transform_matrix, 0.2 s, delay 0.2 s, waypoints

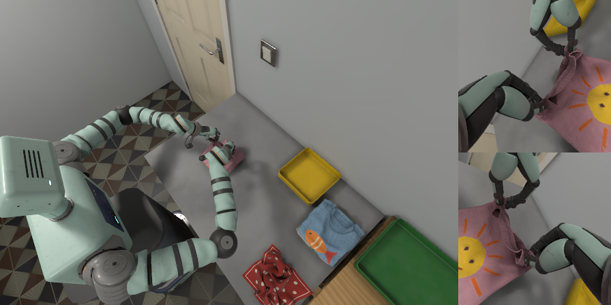R 591 -41 109, 6 2 -100, 87 48 6, 0, tips 14 35 103, 15 48 105, 3 46 105. L 585 72 108, 9 -3 -100, -93 36 -10, 0, tips 14 -36 103, 16 -49 105, 3 -46 104. Base. Camera 371 -455 983, 22 43 -88, 77 -63 -11
right matrix: -0.482 0.874 0.058 0.591 0.876 0.482 0.020 -0.041 -0.010 0.060 -0.998 0.109; gripper: 0.000; thumb: 0.014 0.035 0.103; index: 0.015 0.048 0.105; middle: 0.003 0.046 0.105
left matrix: -0.357 -0.929 0.094 0.585 -0.934 0.355 -0.033 0.072 -0.003 -0.100 -0.995 0.108; gripper: 0.000; thumb: 0.014 -0.036 0.103; index: 0.016 -0.049 0.105; middle: 0.003 -0.046 0.104
base: 0.000 0.000 0.000

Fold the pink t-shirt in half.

right matrix: -0.487 0.872 0.056 0.628 0.873 0.486 0.023 -0.039 -0.007 0.061 -0.998 0.061; thumb: 0.016 0.057 0.092; index: 0.017 0.029 0.097; middle: 0.004 0.038 0.101
left matrix: -0.363 -0.928 0.087 0.622 -0.932 0.361 -0.035 0.074 0.001 -0.094 -0.996 0.060; thumb: 0.016 -0.058 0.091; index: 0.017 -0.030 0.097; middle: 0.004 -0.040 0.101
